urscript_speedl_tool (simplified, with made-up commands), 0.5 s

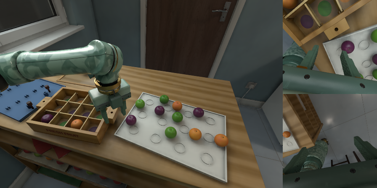R 530 153 125, 0 100 0, 90 0 -44, 110. L -90 362 304, 0 100 0, 84 0 55, 53. Base. Head 26 41. Camera 456, 0 66 75, 100 0 0

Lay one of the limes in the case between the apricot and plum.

right: speedl(in_tool([0.000, 0.000, 0.000, 0.00, 0.00, 0.00]), a=5)
right: rq_move(0)
left: speedl(in_tool([-0.145, 0.174, 0.010, 0.01, 0.01, 0.00]), a=5)
left: rq_move(132)
set_base([0.000, 0.000, 0.000])
set_head([0.00, 0.00])
